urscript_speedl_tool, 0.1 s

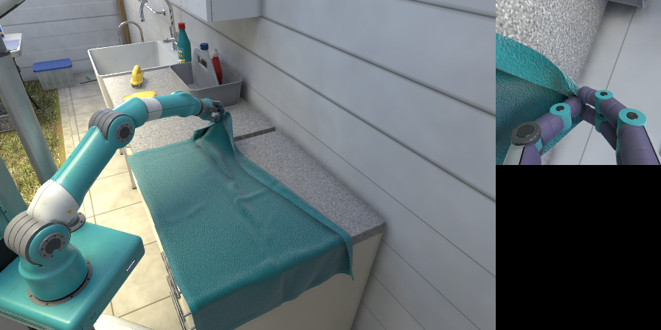R -105 576 1132, 45 51 74, 14 -85 51, 0, tips 0 -5 123, 10 6 124, -10 6 123. Camera 1578, 0 58 81, 100 0 0

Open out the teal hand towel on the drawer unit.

speedl(in_tool([-0.015, 0.044, 0.146, -0.82, -0.21, -0.68]), a=5)
rq_move(255)
set_thumb([0.000, 0.000, 0.000])
set_index([0.000, 0.000, 0.000])
set_middle([0.000, 0.000, 0.000])
